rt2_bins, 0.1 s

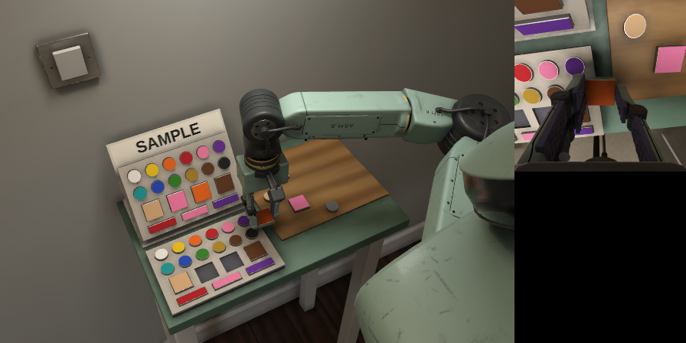R 615 28 60, 0 -1 -100, -19 -98 1, 35. Base. Camera 63 354 833, 61 -35 -72, -51 -86 -1

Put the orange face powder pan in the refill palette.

0 120 145 128 128 128 133 199 128 128 128
